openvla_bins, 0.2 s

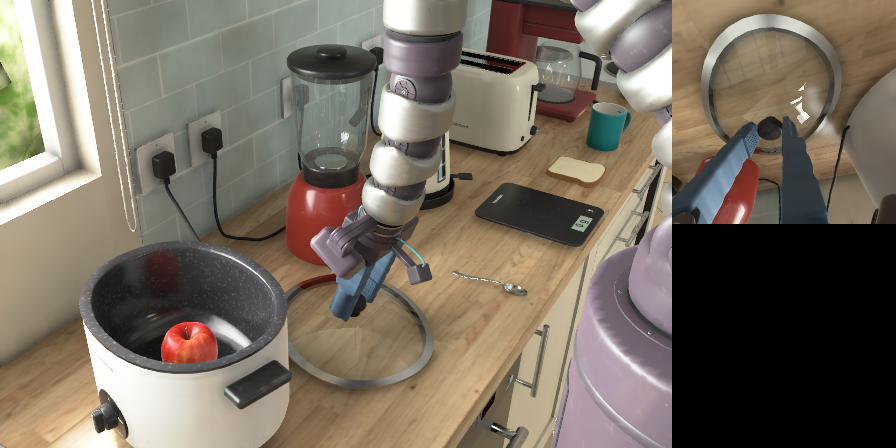R 11 129 1154, -27 70 66, -64 38 -66, 43. Camera 761, 1 -86 -52

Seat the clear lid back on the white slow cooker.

128 124 126 130 128 128 73
